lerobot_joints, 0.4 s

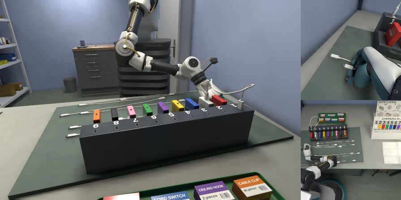R joints -23 39 100 -5 -49 108, 372 -486 11, 44 15 -88, 32 -95 -1, 6, tips 18 32 107, 18 63 108, 6 43 74, -10 40 66, -21 39 60. Torso joints 435. Base. Camera 157 -1219 347, -12 91 -39, 99 12 -2
{"j1.pos": -22.7, "j2.pos": 39.0, "j3.pos": 100.2, "j4.pos": -5.4, "j5.pos": -49.2, "j6.pos": 108.3, "grip.pos": 7, "thumb_x.pos": 17.8, "thumb_y.pos": 31.7, "thumb_z.pos": 106.6, "index_x.pos": 17.6, "index_y.pos": 62.9, "index_z.pos": 108.3, "middle_x.pos": 6.4, "middle_y.pos": 43.3, "middle_z.pos": 74.0, "ring_x.pos": -9.8, "ring_y.pos": 40.2, "ring_z.pos": 66.0, "little_x.pos": -21.4, "little_y.pos": 38.9, "little_z.pos": 59.6, "t1.pos": 434.7, "forward.pos": 0.0, "left.pos": 0.0, "turn_left.pos": 0.0}

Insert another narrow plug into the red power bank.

{"j1.pos": -22.7, "j2.pos": 39.0, "j3.pos": 100.2, "j4.pos": -5.2, "j5.pos": -49.2, "j6.pos": 108.2, "grip.pos": 0, "thumb_x.pos": 17.8, "thumb_y.pos": 35.8, "thumb_z.pos": 106.7, "index_x.pos": 18.6, "index_y.pos": 56.9, "index_z.pos": 108.3, "middle_x.pos": 6.3, "middle_y.pos": 43.2, "middle_z.pos": 73.3, "ring_x.pos": -9.8, "ring_y.pos": 40.2, "ring_z.pos": 66.1, "little_x.pos": -21.0, "little_y.pos": 38.8, "little_z.pos": 59.0, "t1.pos": 434.7, "forward.pos": 0.0, "left.pos": 0.0, "turn_left.pos": 0.0}
